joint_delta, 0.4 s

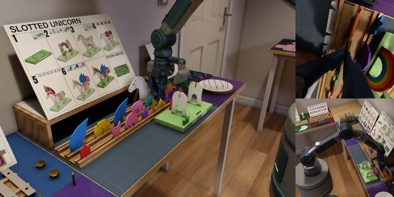R joints 21 56 84 1 38 -102, 632 -229 37, 4 0 -100, -98 17 -4, 3. Torso joints 209. Base. Camera 245 666 471, 40 -82 -41, -90 -45 0

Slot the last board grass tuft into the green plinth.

R500487506500508500497 B500500500
